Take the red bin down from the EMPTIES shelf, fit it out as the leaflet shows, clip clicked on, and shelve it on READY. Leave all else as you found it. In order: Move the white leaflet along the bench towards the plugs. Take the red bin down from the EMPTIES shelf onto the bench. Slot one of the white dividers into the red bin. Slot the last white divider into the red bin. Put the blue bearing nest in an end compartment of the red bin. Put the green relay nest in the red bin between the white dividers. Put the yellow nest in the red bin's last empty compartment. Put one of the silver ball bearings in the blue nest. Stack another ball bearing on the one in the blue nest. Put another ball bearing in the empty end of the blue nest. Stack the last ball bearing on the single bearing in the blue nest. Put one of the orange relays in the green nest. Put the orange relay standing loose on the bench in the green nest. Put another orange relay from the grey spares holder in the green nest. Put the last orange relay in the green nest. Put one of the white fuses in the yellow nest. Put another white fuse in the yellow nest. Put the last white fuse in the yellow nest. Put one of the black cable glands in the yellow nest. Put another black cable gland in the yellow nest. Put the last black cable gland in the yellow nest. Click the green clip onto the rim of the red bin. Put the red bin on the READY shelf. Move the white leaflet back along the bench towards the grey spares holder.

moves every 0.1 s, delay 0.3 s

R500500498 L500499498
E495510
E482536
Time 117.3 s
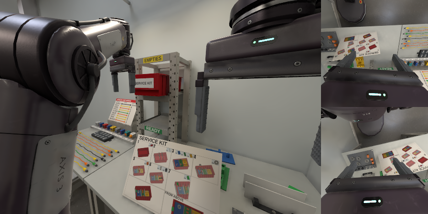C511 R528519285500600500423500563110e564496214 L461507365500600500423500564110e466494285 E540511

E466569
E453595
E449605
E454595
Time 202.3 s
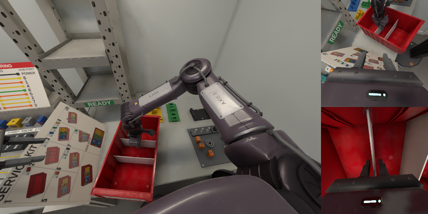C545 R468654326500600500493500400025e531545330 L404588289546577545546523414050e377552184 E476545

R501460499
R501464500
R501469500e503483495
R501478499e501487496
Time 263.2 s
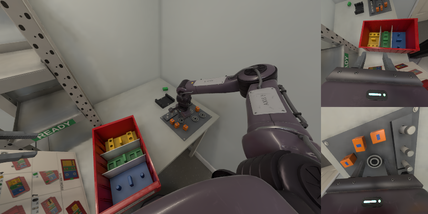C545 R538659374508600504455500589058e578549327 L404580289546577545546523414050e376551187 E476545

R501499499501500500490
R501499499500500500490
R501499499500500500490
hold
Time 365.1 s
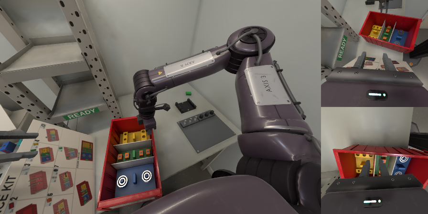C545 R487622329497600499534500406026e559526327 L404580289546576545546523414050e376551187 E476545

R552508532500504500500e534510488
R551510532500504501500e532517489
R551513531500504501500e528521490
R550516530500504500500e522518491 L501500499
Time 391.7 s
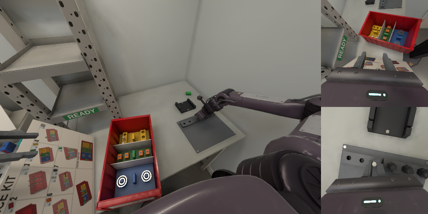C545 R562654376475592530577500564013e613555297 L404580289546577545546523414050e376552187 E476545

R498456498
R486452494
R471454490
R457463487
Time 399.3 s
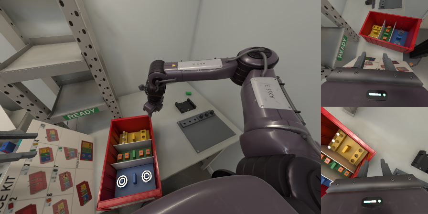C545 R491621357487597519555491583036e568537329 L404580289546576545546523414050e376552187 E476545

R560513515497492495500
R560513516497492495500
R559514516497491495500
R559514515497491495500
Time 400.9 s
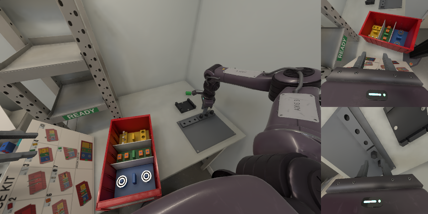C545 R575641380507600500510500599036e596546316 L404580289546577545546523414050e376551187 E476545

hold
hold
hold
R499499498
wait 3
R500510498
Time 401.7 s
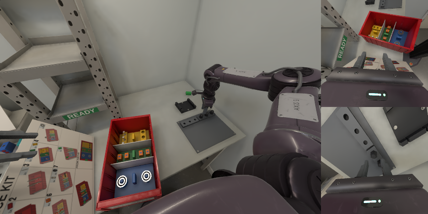C545 R575641380507600500510500599036e596546316 L404580289546577545546523414050e376551187 E476545

R499521497500501500500
R500523498
R500519499
R500515499500500500500
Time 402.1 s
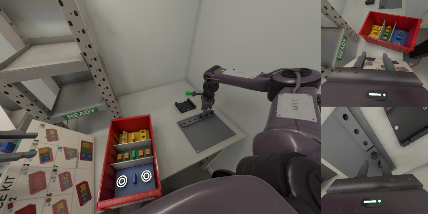C545 R575644380507600500511500599036e595546316 L404580289546577545546523414050e376551187 E476545

R500512499500500500464
R500508498
R500505498
R500502499
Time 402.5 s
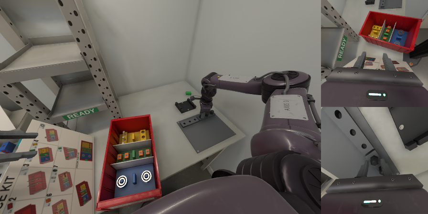C545 R575653380507600499511500599036e593550318 L404580289546577545546523414050e376551187 E476545

hold
hold
hold
hold
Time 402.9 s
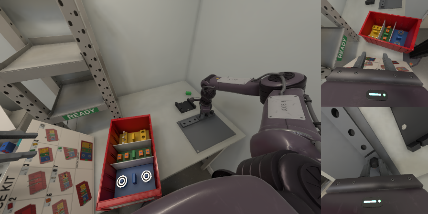C545 R575655380507600499511500599024e593551319 L404580289546577545546523414050e376551187 E476545

hold
R500489499
R500477499
R498462498
R495452496
R484449491499498500500
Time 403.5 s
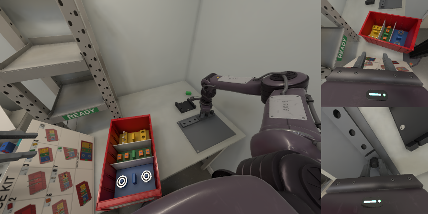C545 R574652380507600499511500599023e593550318 L404580289546577545546523414050e376551187 E476545

R471451486499496500500
R459459483500496499500
R451468480500496499500e486478506
R446475477499495500500e481474508
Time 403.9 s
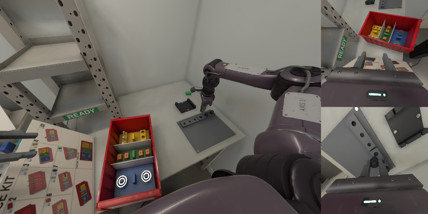C545 R569632378507600500509500600023e597545315 L404580289546577545546523414050e375551187 E476545

R444480476499496501500e477478510
R444486476500496500500e473479511
R444489476500496500500e468476511
R443491476499496501500e464478511
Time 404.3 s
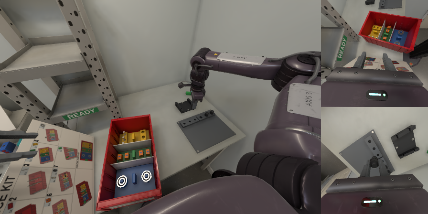C545 R547618369507600500502500600023e593536316 L404580289546577545546523414050e376551187 E476545

R443494476499496501500e462485511
R443496476500495501500e459487510
R443499475500495501500e454486508
R443501475500496501500e452490507
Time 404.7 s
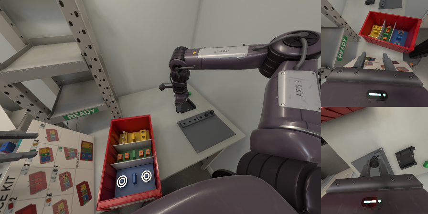C545 R522614359508600500496500600023e580526321 L404580289546577545546523414050e376551187 E476545

R444504476500496500500e451498507
R445508477500495501500e450504506
R447515478500495501500e451509504
R457527481500496501500e455515503
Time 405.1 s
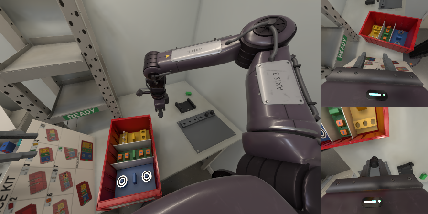C545 R497614348508600501490500599023e561521324 L404580289546577545546523414050e376551187 E476545

R469538486500496501500e463522504
R485544493e477529507
R497545498e487531508
R502540500
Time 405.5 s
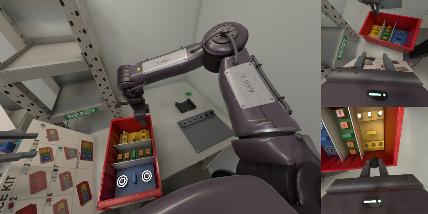C545 R475624339508600501483500598023e540524326 L404580289546577545546523414050e377551187 E476545

R503532500
R502521499
R501513500
R502506500
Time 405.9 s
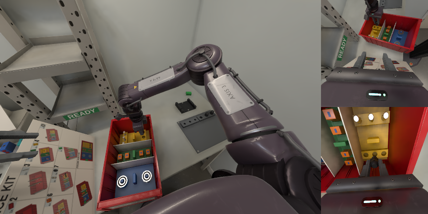C545 R472642338507600501482501598023e533536328 L404580289546577545546523414050e376551187 E476545

R502503500
hold
hold
hold
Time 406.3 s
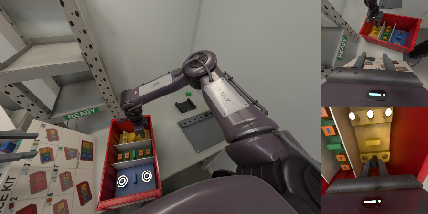C545 R472648338507600501481500598023e531540329 L404581289546577545546523414050e377551187 E476545

hold
hold
R502499499
R503499499
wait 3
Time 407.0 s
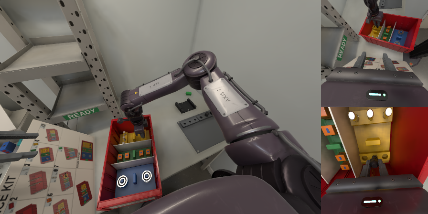C545 R472648338507600501481500598023e531540329 L404580289546577545546523414050e376551187 E476545

R502504501
R502507502
R502508501
R502507500
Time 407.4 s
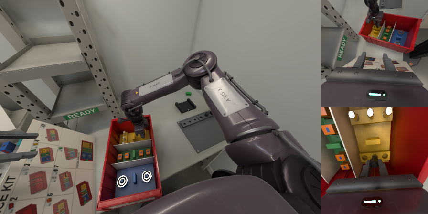C545 R473648338507600501482500598023e532540329 L404580289546577545546523414050e376551187 E476545

R502506499
R502507499
R501508499
R501506500
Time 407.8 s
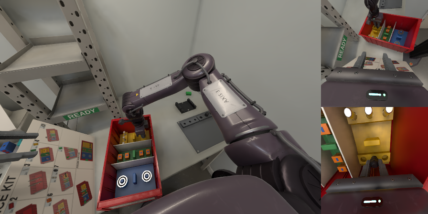C545 R473652339507600501481500598023e531542330 L404580289546577545546523414050e376552187 E476545

R501503500
hold
hold
hold
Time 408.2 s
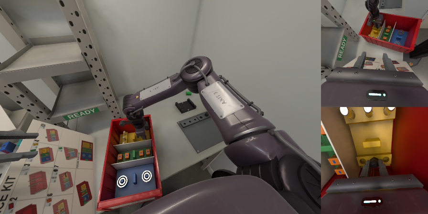C545 R473655339507600501482500598023e530544330 L404581289546577545546523414050e376551187 E476545

R501500499500499500510
R501500499500499500506
hold
hold
hold
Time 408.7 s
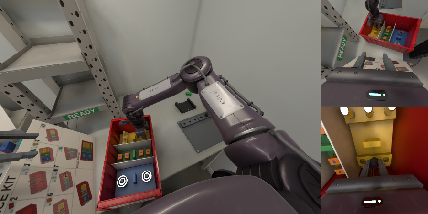C545 R473655339507600501481500598023e530544330 L404581289546577545546523414050e376551187 E476545

hold
R502496500
R502477500
R501458500500501500500
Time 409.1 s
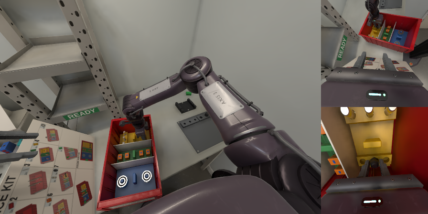C545 R473655339507600501481500598029e530544330 L404581289546577545546523414050e376551187 E476545

R502449500500502500500
R504449503501506499500
R511453513502517498500
R520460522502529497507e510480495
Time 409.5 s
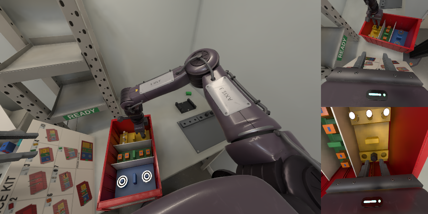C545 R473643339507600501482500598029e532539329 L404580289546577545546523414050e376551187 E476545

R529469525503535497500e512479494
R536478523504536497500e515483495
R541485521504535497500e519491498
R544489520505535496500e519491497
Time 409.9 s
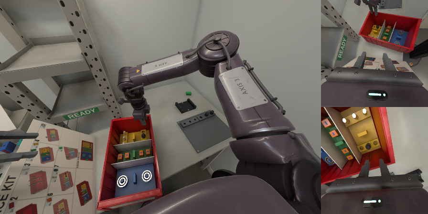C545 R479623346510599502514497599029e538528327 L404580289546577545546523414050e376551187 E476545

R547493519506535496500e520494498
R547496518506535496500e523500500
R549499518506535497500e523504501
R549501518507534497500
